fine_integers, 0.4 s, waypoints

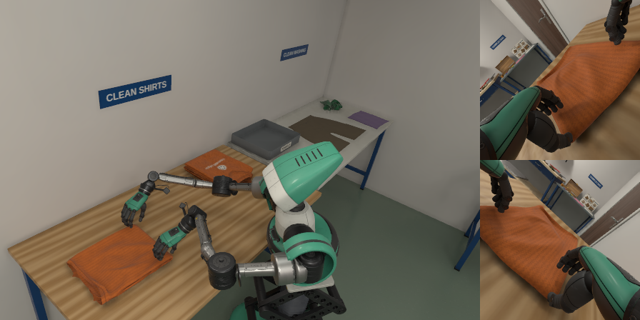R 705 -248 860, 11 16 -98, 58 79 19, 49, tips 15 15 124, 21 79 125, 4 79 125, -12 80 122, -27 81 110. L 563 -71 851, 15 7 -99, -90 -41 -16, 50, tips 15 -14 124, 21 -80 126, 4 -79 125, -13 -79 121, -27 -82 109. Base. Camera 503 989 1964, -17 -84 -51, -99 12 11
70518,-24837,86016,9547,29214,2810,4928,1518,1474,12393,2091,7917,12503,370,7886,12496,-1241,7962,12178,-2719,8144,10950,56255,-7090,85105,-25174,16250,-1248,4994,1492,-1436,12443,2100,-7951,12562,365,-7910,12500,-1279,-7931,12139,-2735,-8194,10937,0,0,0

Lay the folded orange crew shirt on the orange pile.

70588,-24841,83602,9536,29213,2809,4933,1532,1450,12393,2088,7936,12504,373,7892,12492,-1238,7980,12181,-2715,8162,10948,56162,-7046,82745,-25181,16255,-1255,5003,1503,-1414,12443,2095,-7899,12489,367,-7915,12496,-1277,-7949,12141,-2724,-8147,10931,-14,-14,1
